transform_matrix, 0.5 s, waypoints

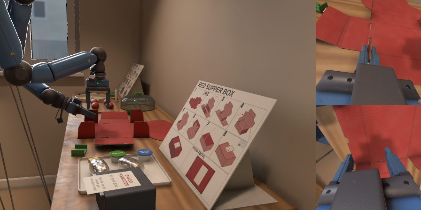R 440 -12 117, 0 0 -100, 100 1 0, 74. L 404 118 44, 91 1 -42, 2 -100 0, 7. Base. Camera 527 -1199 359, 15 97 -19, 99 -14 4
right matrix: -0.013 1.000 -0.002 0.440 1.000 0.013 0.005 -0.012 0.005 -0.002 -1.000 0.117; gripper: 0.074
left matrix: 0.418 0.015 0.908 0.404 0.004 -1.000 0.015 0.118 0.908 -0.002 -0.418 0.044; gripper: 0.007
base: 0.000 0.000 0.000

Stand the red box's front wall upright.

right matrix: -0.013 1.000 -0.002 0.439 1.000 0.013 0.004 -0.011 0.004 -0.002 -1.000 0.117
left matrix: 0.538 0.022 0.842 0.410 0.007 -1.000 0.022 0.120 0.843 -0.006 -0.538 0.046; gripper: 0.000
